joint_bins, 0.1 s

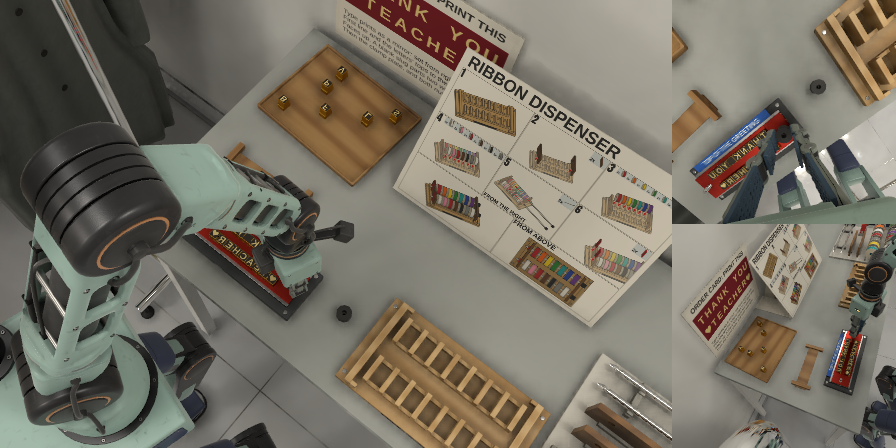R joints 14 18 16 138 -11 25 -160, 347 8 68, 1 1 -100, -15 -99 -1, 25. Torso joints 364. Camera 172 -299 1129, 25 30 -92, 81 -59 3

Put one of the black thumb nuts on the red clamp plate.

126 129 126 128 129 127 134 26 128
